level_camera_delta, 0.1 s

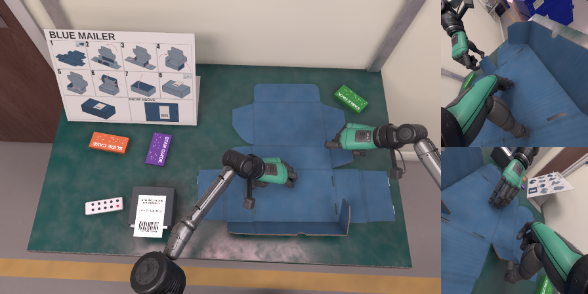R 357 1009 433, -4 99 15, -98 -7 19, 34, tips 16 12 108, 16 79 107, 6 44 74, -10 40 66, -22 39 60. L 151 1053 340, 2 100 4, -100 3 -8, 96, tips 14 13 122, 21 -106 124, 3 -105 125, -13 -107 122, -28 -104 102. Base. Camera 1848, 0 91 40, 100 0 0

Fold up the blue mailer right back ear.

R453501503499502502487t501511494i500500500m500500499r500500500l500501500 L498516501498500503500t500495501m499496501 B500501503
